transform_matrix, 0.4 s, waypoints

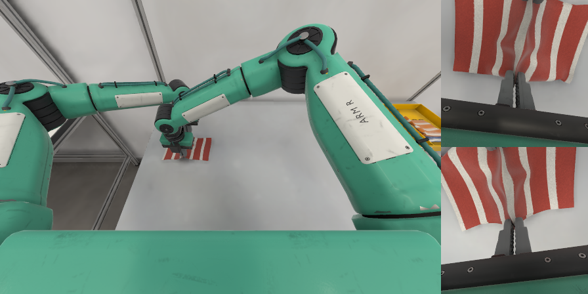R 493 159 850, 9 -1 -100, -8 -100 0, 4. L 602 150 851, -8 0 -100, 7 100 -1, 5. Base. Head 0 52. Camera 131 2 1359, 61 0 -79, 0 -100 0
right matrix: 0.993 -0.077 0.091 0.493 -0.077 -0.997 -0.006 0.159 0.091 -0.001 -0.996 0.850; gripper: 0.004
left matrix: -0.995 0.068 -0.079 0.602 0.068 0.998 0.000 0.150 0.078 -0.005 -0.997 0.851; gripper: 0.005
base: 0.000 0.000 0.000
head: 0.000 0.906

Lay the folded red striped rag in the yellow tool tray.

right matrix: 0.995 -0.060 0.086 0.493 -0.060 -0.998 -0.007 0.158 0.086 0.002 -0.996 0.893; gripper: 0.000
left matrix: -0.995 0.051 -0.082 0.602 0.051 0.999 -0.003 0.150 0.081 -0.007 -0.997 0.894; gripper: 0.006
head: 0.001 0.906
